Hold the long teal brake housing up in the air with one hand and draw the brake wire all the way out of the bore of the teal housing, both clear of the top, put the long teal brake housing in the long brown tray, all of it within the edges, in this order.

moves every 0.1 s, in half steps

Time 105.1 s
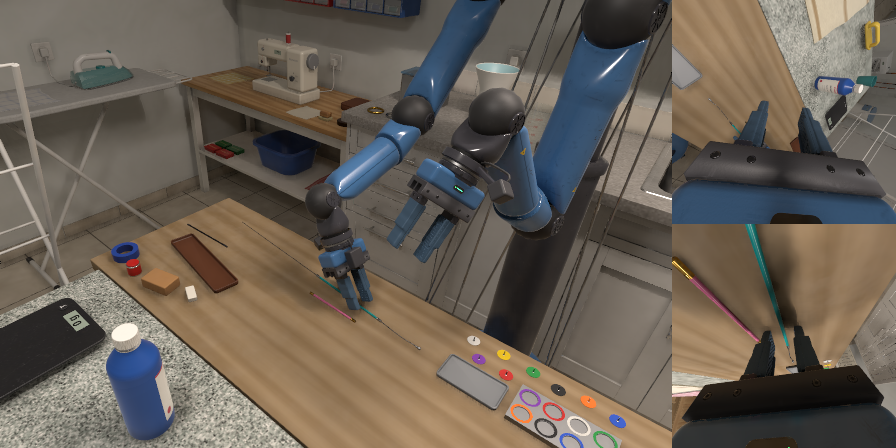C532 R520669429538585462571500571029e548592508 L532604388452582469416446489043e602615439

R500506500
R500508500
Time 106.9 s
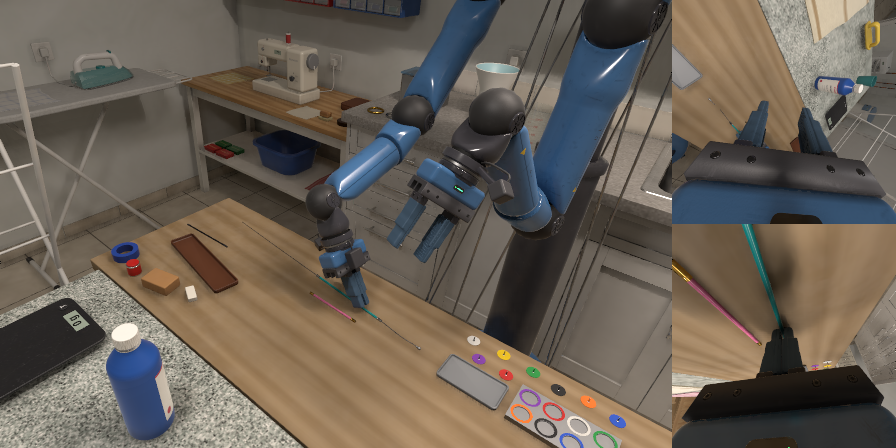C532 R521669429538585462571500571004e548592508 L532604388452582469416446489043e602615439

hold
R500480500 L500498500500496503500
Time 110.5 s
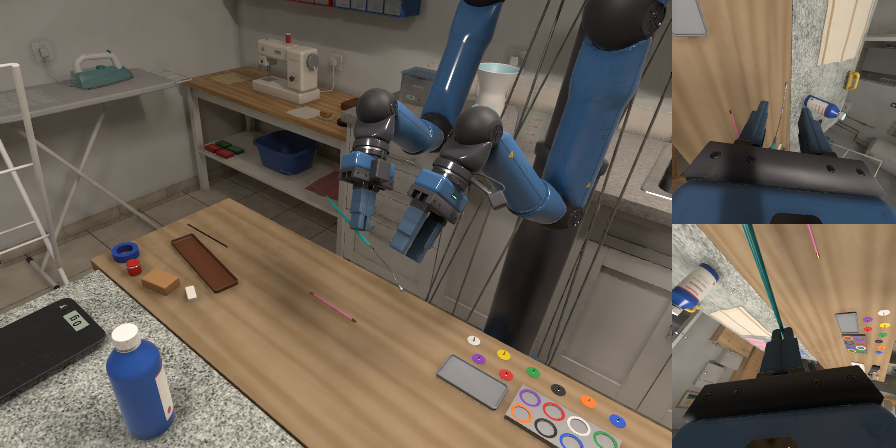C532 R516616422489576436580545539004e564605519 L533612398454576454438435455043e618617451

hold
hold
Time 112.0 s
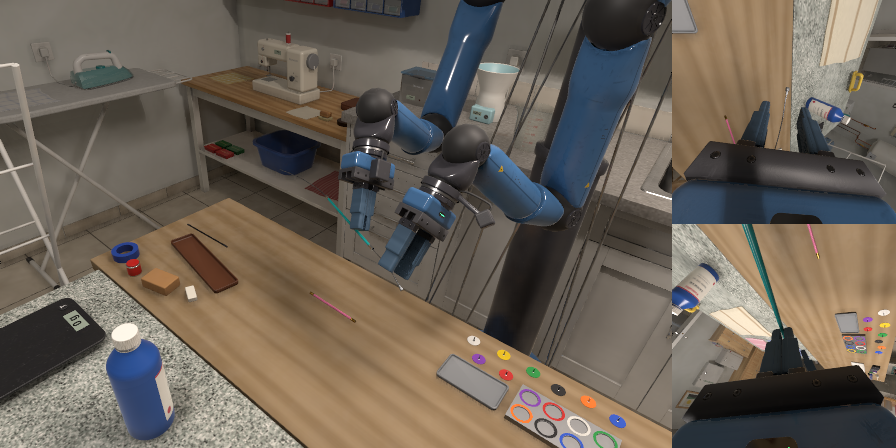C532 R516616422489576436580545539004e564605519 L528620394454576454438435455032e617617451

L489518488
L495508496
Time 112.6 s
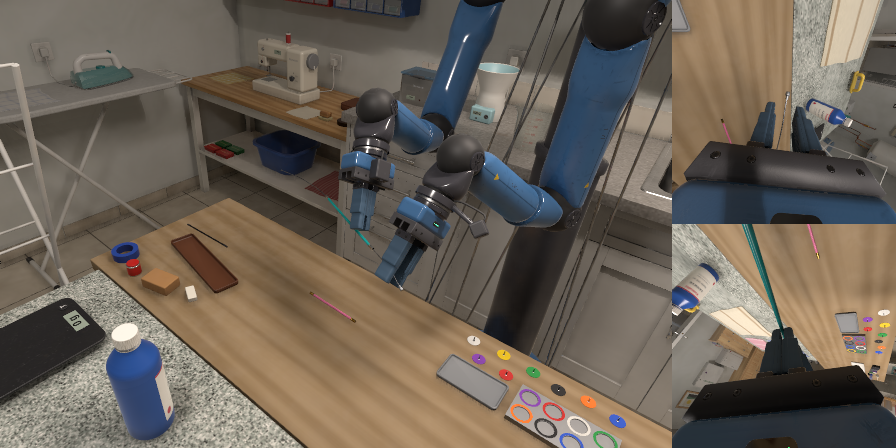C532 R516616422489576436580545539004e564605519 L527622393454576454438435455026e617617450

hold
hold
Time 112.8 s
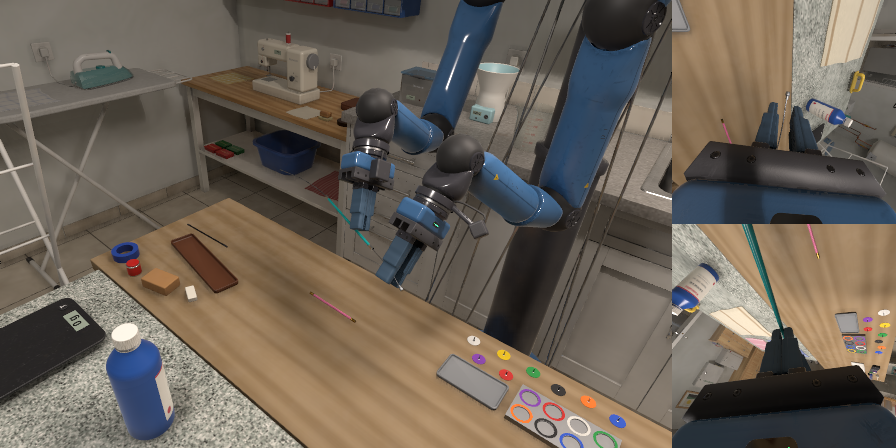C532 R516616422489576436580545539004e564605519 L527622392454576454438435455012e616617450

L502498501
hold
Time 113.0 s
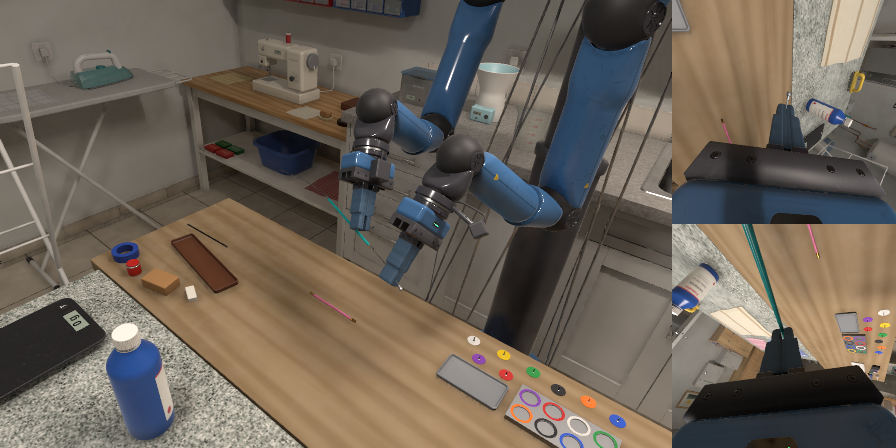C532 R516616422489576436580545539004e564605519 L527622392454576454438435455000e617617450

hold
hold
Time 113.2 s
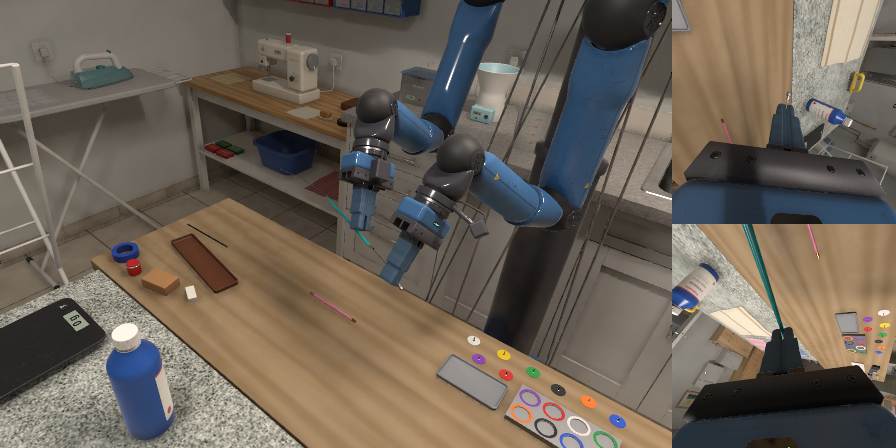C532 R516616422489576436580545539004e564605519 L527622393454576454438435455000e617617451

hold
hold
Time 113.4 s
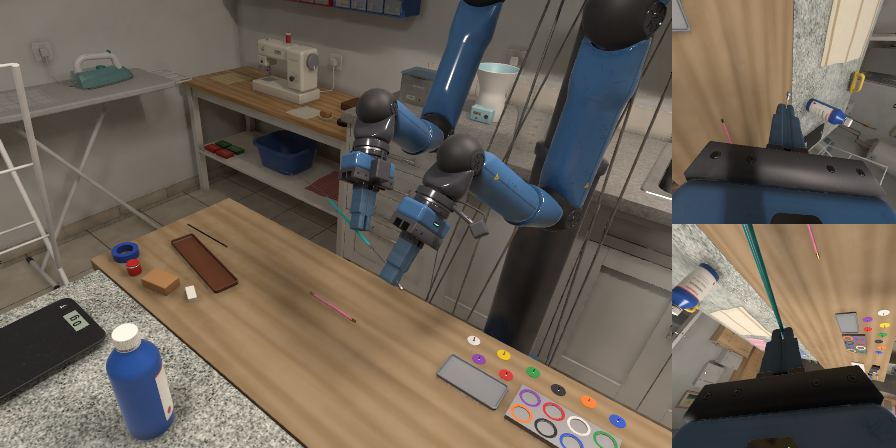C532 R516616422489576436580545539004e564605519 L527622393454576454438435455000e617617451

hold
hold
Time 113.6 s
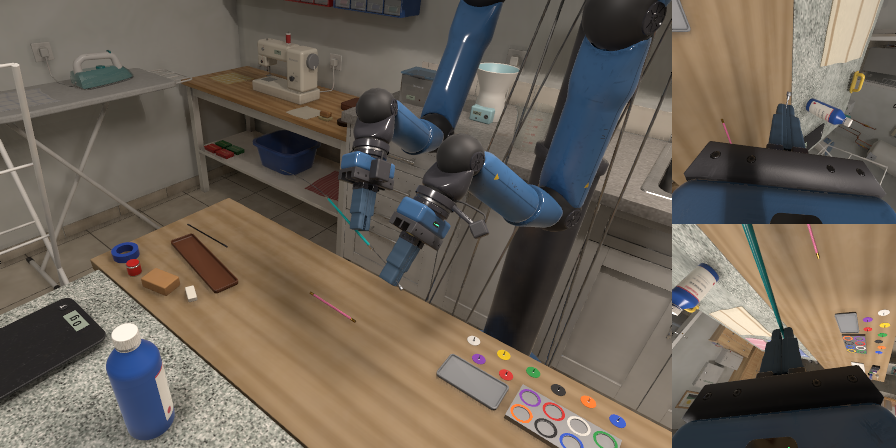C532 R516616422489576436580545539004e564605519 L527622393454576454438435455000e617617451

hold
hold
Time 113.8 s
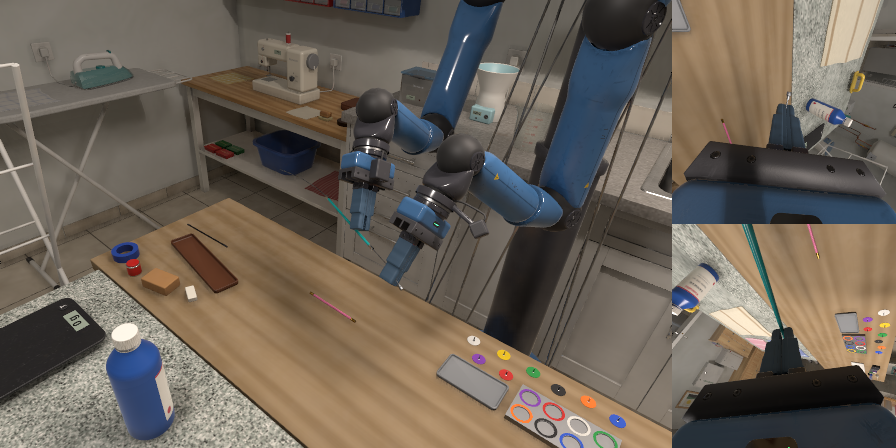C532 R516616422489576436580545539004e564605519 L527622393454576454438435455000e617617451

R487488510 L499488486
R470476522 L497474469500500503500
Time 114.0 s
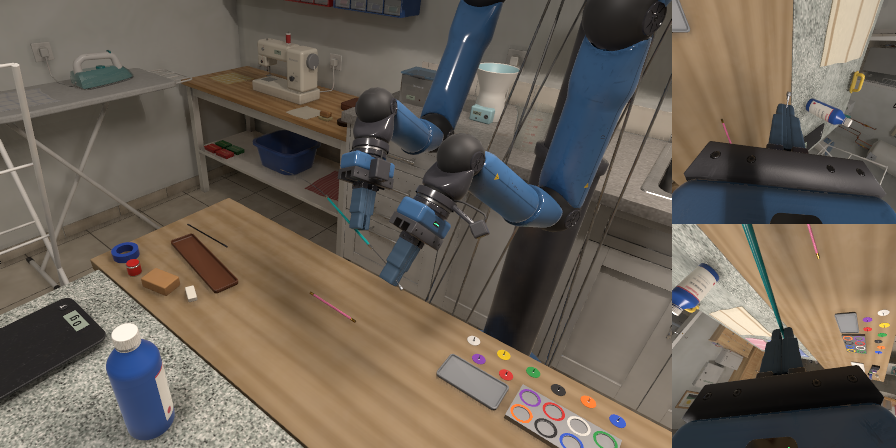C532 R515616423489576436580545539004e563605519 L527621391454576454438435455000e616617450

R454466532497500500500 L494462454502500504500
R445458540 L492454442505500504500
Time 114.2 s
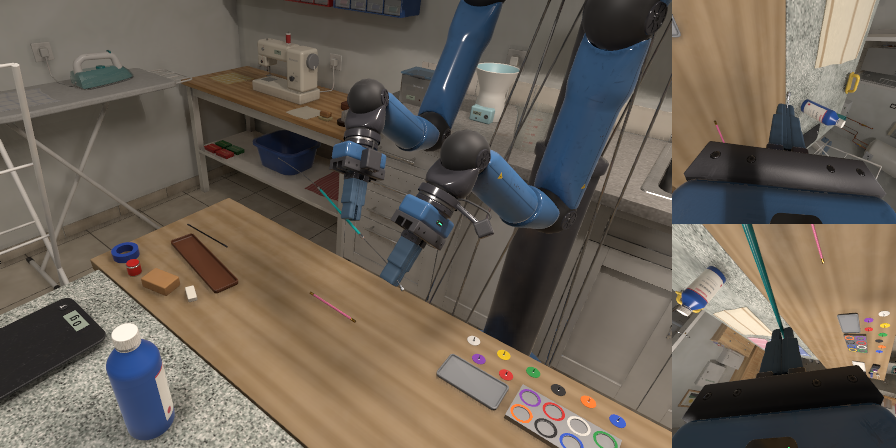C532 R510612426489575435580545539004e561605519 L526617387452575455439435455000e612617448

R435450545 L492446434505500504500
R430446549 L489438427505498504500
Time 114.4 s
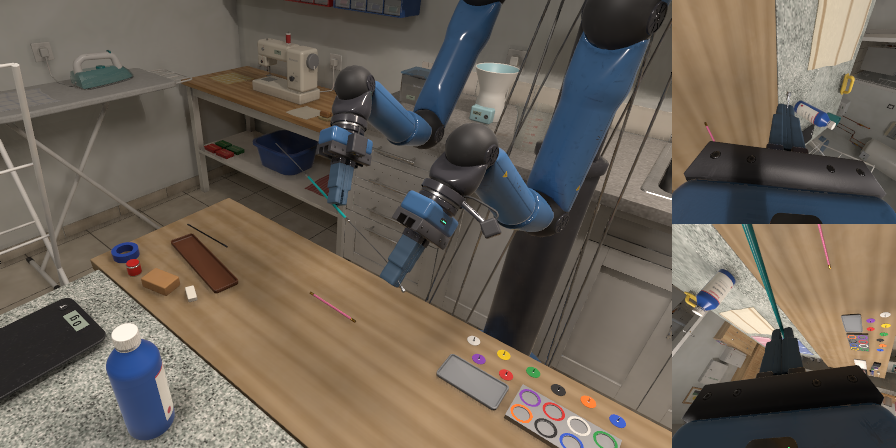C532 R503607431489575435580546539004e557603520 L525612379451576456440435454000e605616442

R429442550 L491436426505498504500
R427442552 L492434424503500505500
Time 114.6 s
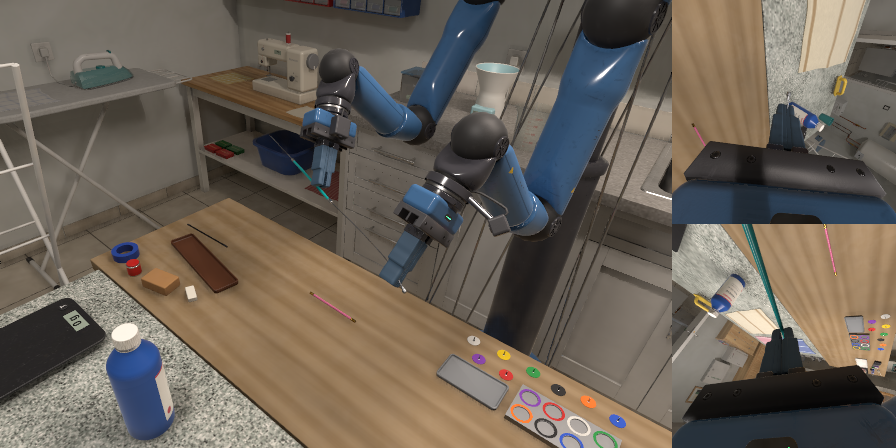C532 R495600437489575435580546539004e551601520 L524605371450576458442435452000e598614435

R427444552499500502500 L492432424503500505500
R427444552 L491430426505500504500
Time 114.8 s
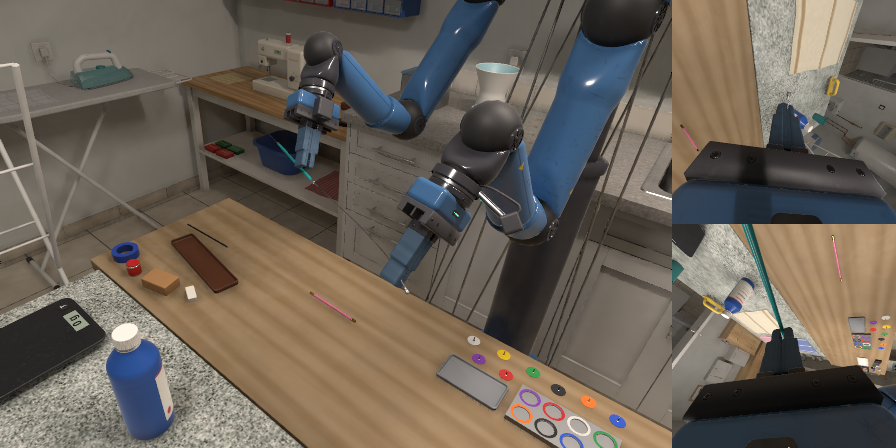C532 R487594442489575434580546538004e545597521 L523597363449575459443434451000e593610426

R429444553 L491430426505500504500
R427442552 L491428426503500505500
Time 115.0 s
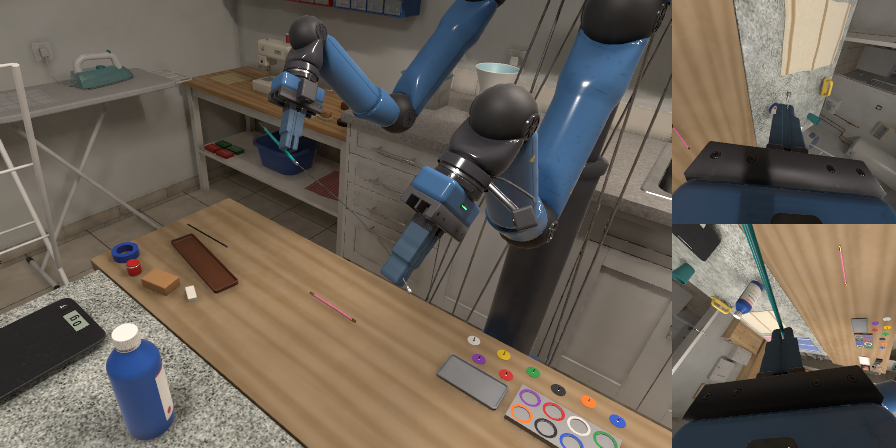C532 R479588448489574434580546538004e538593522 L522590354448575460444435450000e587605417

R427442552 L491426426503500505500
R427442552499500502500 L491426426503498505500
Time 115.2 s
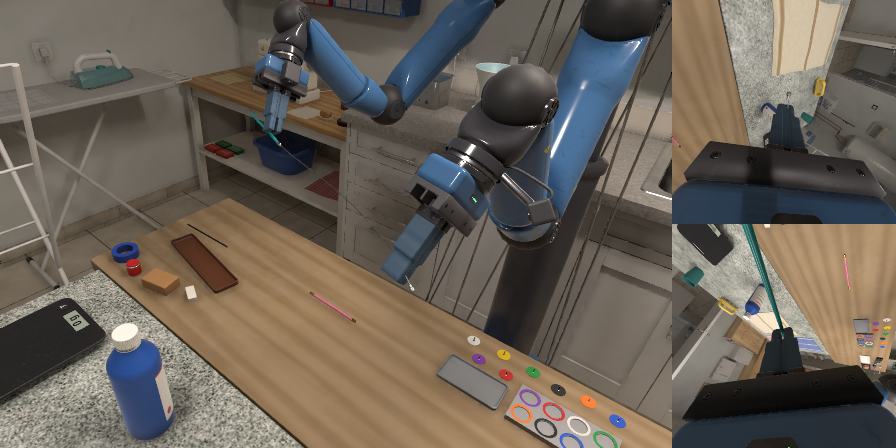C532 R473583453489574434580546538004e532588523 L521584348446575461445434449000e584599408

R430444552 L491426426503498505500
R431446550 L491426428503500505500
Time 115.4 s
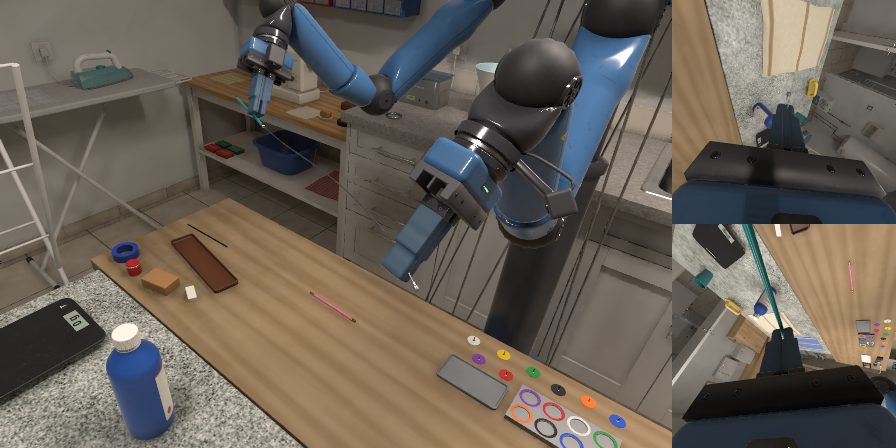C532 R463576460488574434580547538004e525583525 L519574338445575462447434447000e581592400

R437450547 L493430435503500505500
R446456541 L496440445
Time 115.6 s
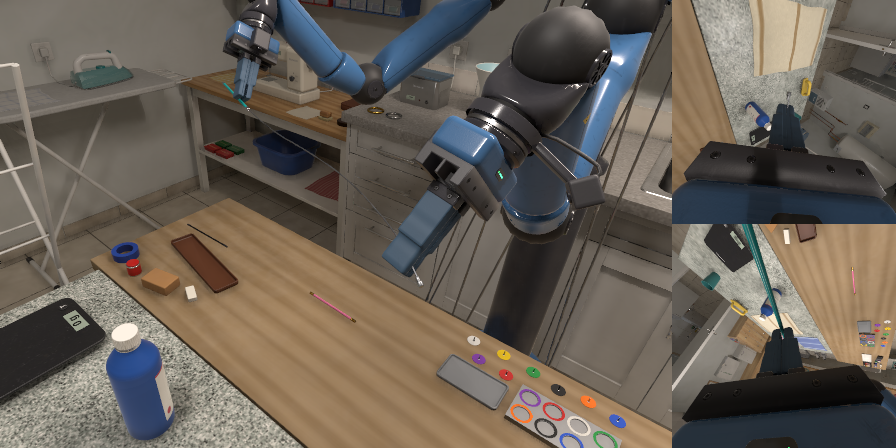C532 R456570465489574434580547538004e520577527 L518566330444574464448434446000e579585393

R458464533497500500500 L497452456503500503500
R467472525 L498462465
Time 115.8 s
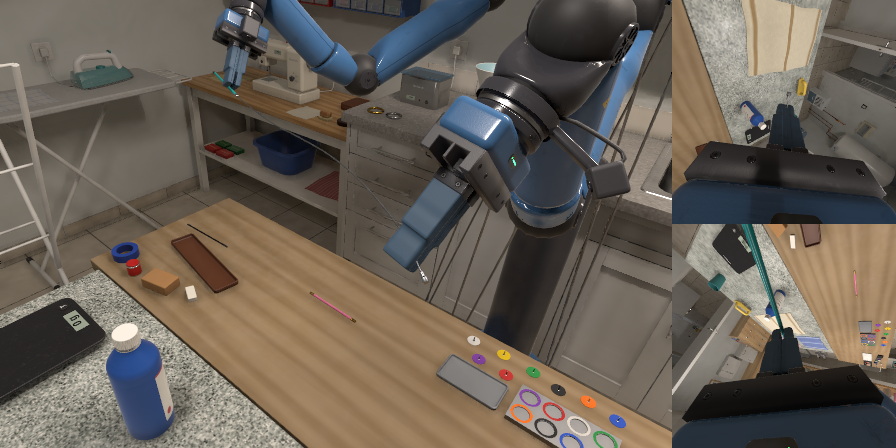C532 R451566469489573433580547538004e516573529 L518561325443574465448434445000e578579388

R476482517 L497472475500498503500
R486488511 L497480485
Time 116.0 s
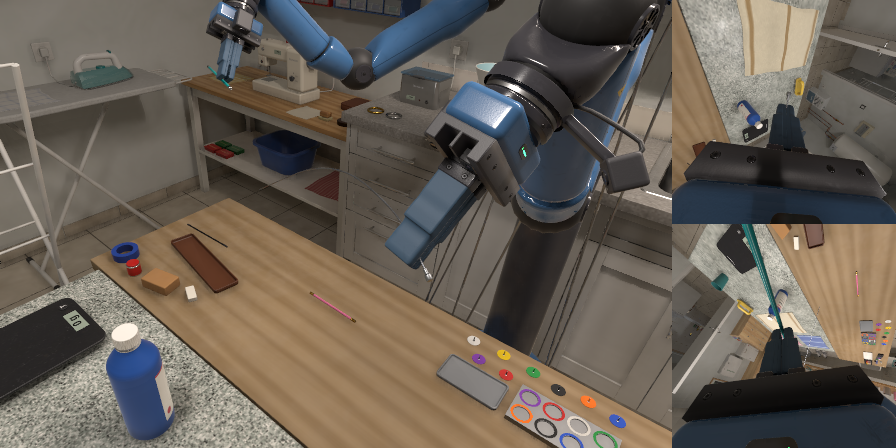C532 R448564471489573433580547538004e514571530 L518557322443574465449434445000e577576386

R493492505 L501490493
R499496502
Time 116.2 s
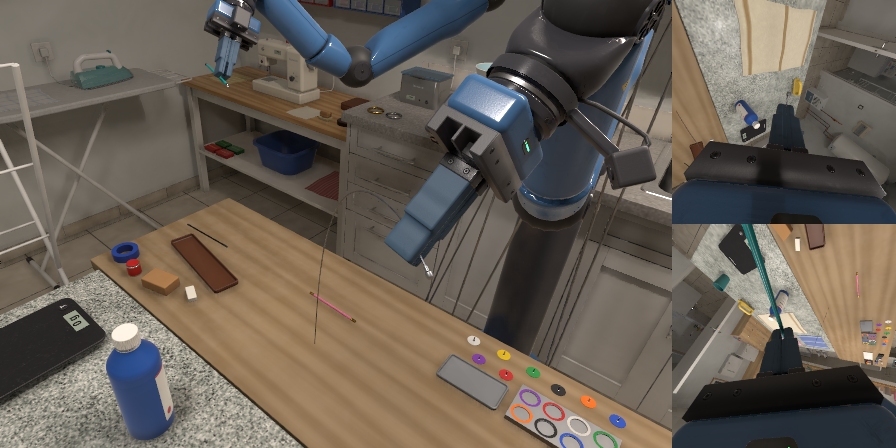C532 R447563471489573433580547538004e514570530 L517556321443574465449434445000e577575385

hold
hold
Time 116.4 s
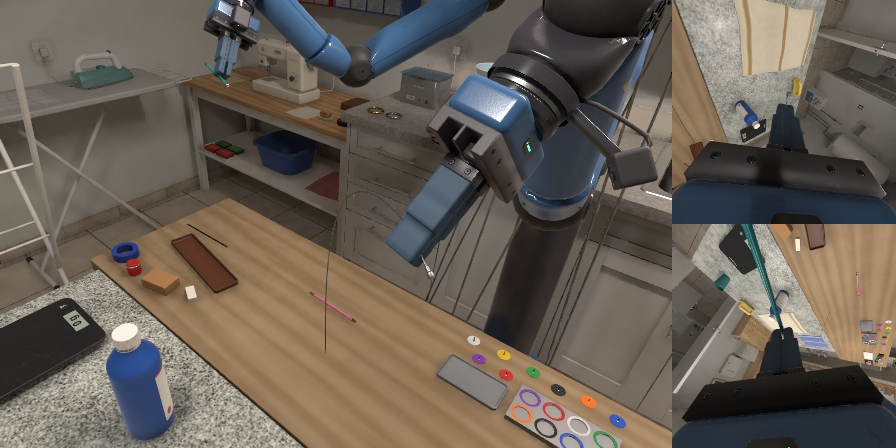C532 R447563471488573433580547538004e514570530 L517556321443574464449434445000e577575385

hold
hold
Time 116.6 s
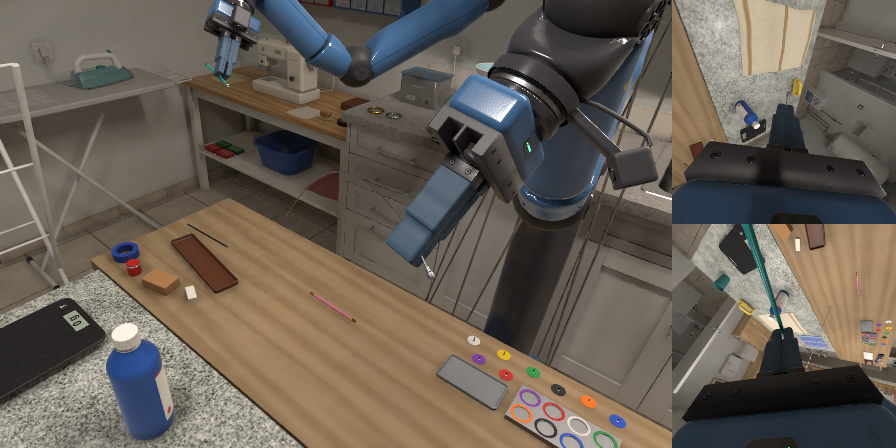C532 R447563471488573433580547538004e514570530 L518556321443574464449434445000e577575385

hold
hold
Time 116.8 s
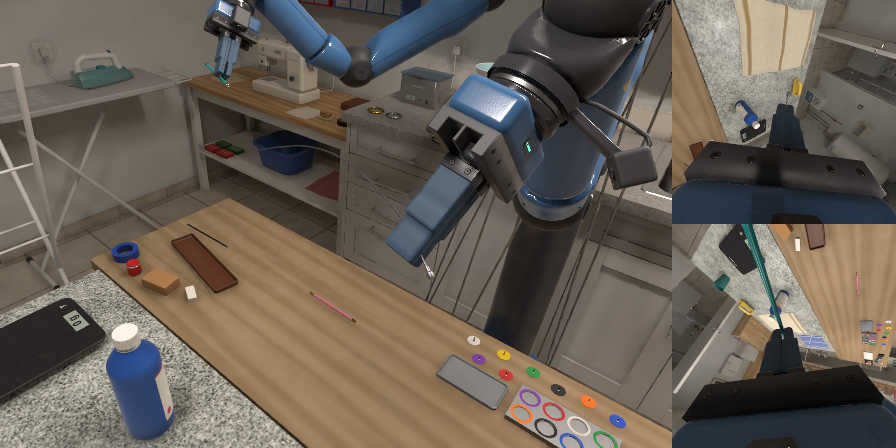C532 R447563471488573433580547538004e514570530 L517556321443574464449434445000e577575385

hold
hold
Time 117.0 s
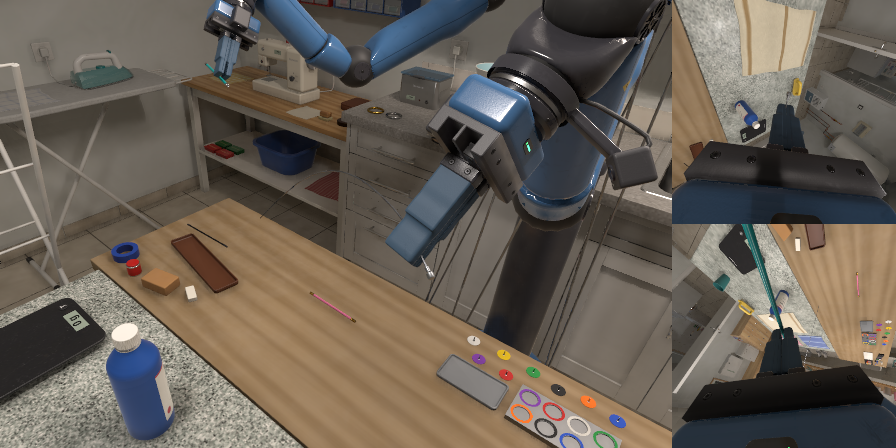C532 R447563471488573433580547538004e514570530 L517556321443574464449434445000e577575385

hold
hold
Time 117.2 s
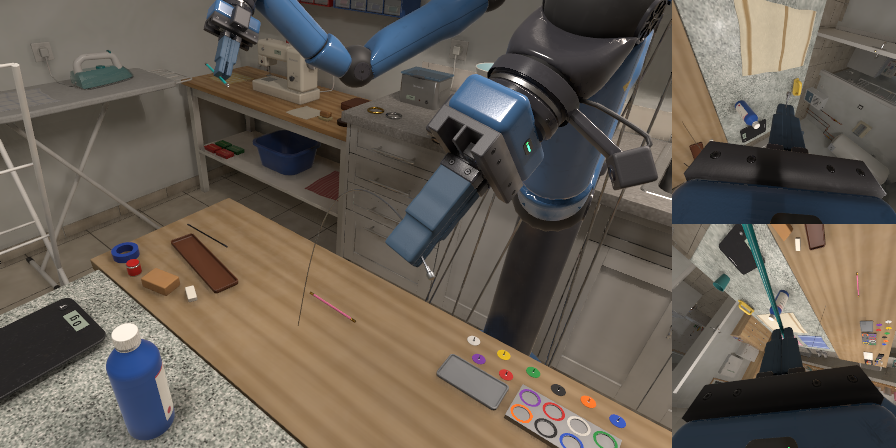C532 R447563471488573433580547538004e514570530 L518556321443574464449434445000e577575385

hold
hold
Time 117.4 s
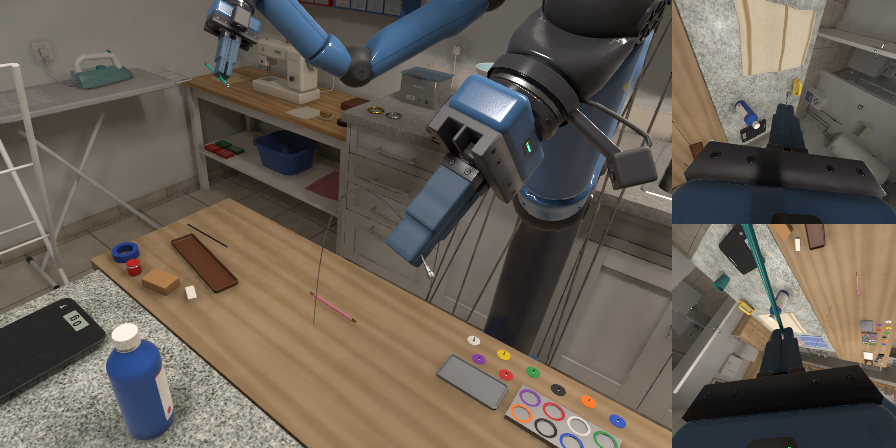C532 R447563471488573433580547538004e514570530 L517556321443574464449434445000e577575385

hold
hold
